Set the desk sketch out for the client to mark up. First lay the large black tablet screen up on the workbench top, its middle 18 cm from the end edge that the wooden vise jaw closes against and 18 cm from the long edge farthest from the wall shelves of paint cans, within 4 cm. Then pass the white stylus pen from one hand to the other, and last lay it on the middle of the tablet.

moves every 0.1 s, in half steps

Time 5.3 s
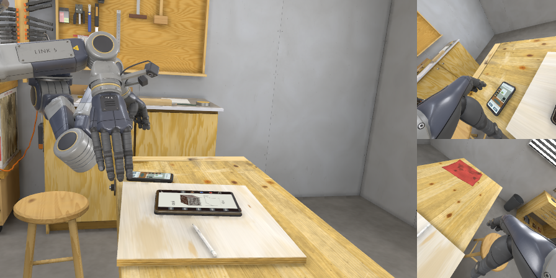C512 R460558437508599512532509406096t515488623i521606624m504606625r487607622l472604602e380515416 L444568570510599498463502407096t515512623i521394624m504394625r487393622l472396602e418568492

R497498500 L497498500
Lm500502500
Li498500500m500519499r500511501l500502501
L499500501i496500500m500544485r500542494l502524507
Li495500500m502555462r502564467l506554496
Lm502542456r503552448l507562468
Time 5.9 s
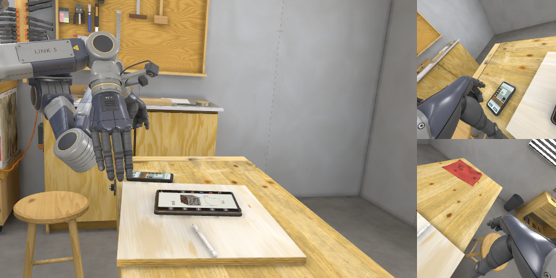C512 R460558437507599513532509406096t515488623i521606624m504606625r487607622l472604602e380515416 L444568570510599498463502407076t515512623i517395624m505447600r488449604l476436606e418568492

Li498500500m502518468r502524456l504538454
Ll502512463
Lm500501494r500500495l500499483
Lm500501496r500499495
L499498501r500500498
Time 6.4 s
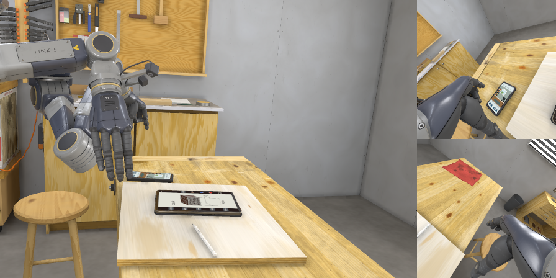C512 R460558437507599512532509406096t515488623i521606624m504606625r487607622l472604602e380515416 L444568570510599498463502407072t515512623i516394624m506457575r490460568l478461560e418569492

L503494500500502497500m500500498r500500498
L511488500502502493500r500500498e505506509
L521480502502504487500r500500498e512512513
L530472502503506483500e515510513
L537464501505508479500e518512519
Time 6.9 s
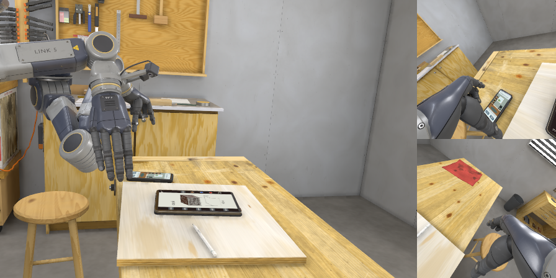C512 R460558437507599513532509406096t515488623i521606624m504606625r487607622l472604602e380515416 L450563571520598500460508409072t515512623i516394624m506456574r490460566l478461560e421569494

L545456498508510476500e522516526
L551448496511514473500e524518535
L553442492511518471500e529520539
L556436486511520471500e530518543
L556434478515524472500e530520549
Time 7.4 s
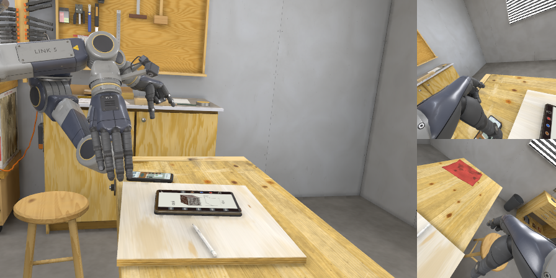C512 R460558437507599513532509406096t515488623i521606624m504606625r487607622l472604602e380515416 L466547568544589504451528418072t515512623i516394624m506456574r490460566l478461560e429573504

L555434470516528474500e530524555
L553436460519532476500e529524560
L551444449520536481500e526524566
L547456439523538487500e522526570
L544472431523542492500e518526574
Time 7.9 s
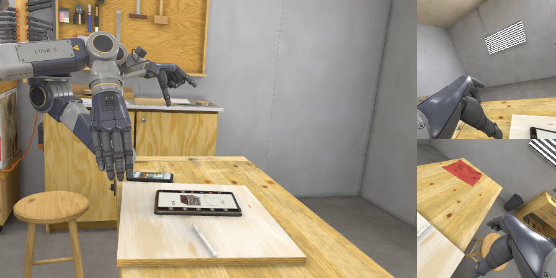C512 R460558437507599512532509406096t515488623i521606624m504606625r487607622l472604602e380515416 L482533554560580504435552445072t515512623i516394624m506456574r490460566l478461560e437579521

L539492422524544499500e513526578
L531500410525546504500e513518575
L520496390525546504500e517502561
L506490376525546501500e519486546
L495494373525542501500e520478539
